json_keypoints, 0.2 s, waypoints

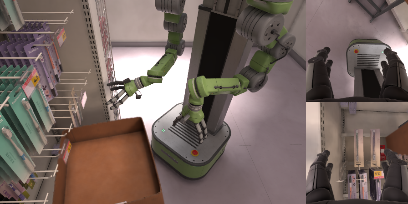R 405 -291 628, 71 -57 -41, 63 78 1, 126, tips 19 -75 147, 18 74 146, -18 74 146, -18 -74 146. L 277 123 591, 0 0 -100, 0 -100 0, 126, tips 18 74 147, 18 -74 147, -18 -74 147, -18 74 147. Camera 841 398 1320, -54 -49 -68, -68 73 2
{"right": {"points": [319.5, -222.7, 677.2, 359.1, -348.1, 627.6, 450.8, -234.4, 628.7], "thumb": [18.9, -74.6, 146.6], "index": [18.4, 74.3, 146.1], "middle": [-18.4, 74.4, 146.3], "ring": [-18.4, -74.3, 146.3]}, "left": {"points": [277.2, 123.2, 710.6, 277.0, 50.2, 590.6, 276.9, 196.3, 590.7], "thumb": [18.4, 74.0, 146.6], "index": [18.4, -74.0, 146.6], "middle": [-18.4, -74.0, 146.6], "ring": [-18.4, 74.1, 146.5]}}

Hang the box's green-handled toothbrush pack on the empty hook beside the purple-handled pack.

{"done": true}
